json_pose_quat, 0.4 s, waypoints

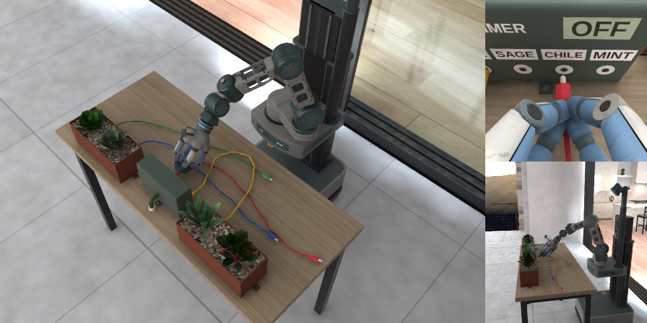R 602 -1 55, 72 2 -70, -47 -72 -51, 0, tips 0 -6 159, 12 0 160, 0 12 159, -13 0 159. Camera 1175 915 1415, -43 -45 -78, -72 70 -1
{"arm": {"position": [0.602, -0.001, 0.055], "rotation": [0.153, -0.855, 0.341, -0.359], "gripper": 0.000, "thumb": [0.000, -0.006, 0.159], "index": [0.012, 0.000, 0.160], "middle": [0.000, 0.012, 0.159], "ring": [-0.013, 0.000, 0.159]}}

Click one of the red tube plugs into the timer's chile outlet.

{"arm": {"position": [0.611, -0.002, 0.055], "rotation": [0.152, -0.852, 0.345, -0.364], "thumb": [0.000, 0.006, 0.153], "index": [-0.007, 0.000, 0.150], "middle": [0.000, -0.005, 0.150], "ring": [0.002, 0.000, 0.151]}}
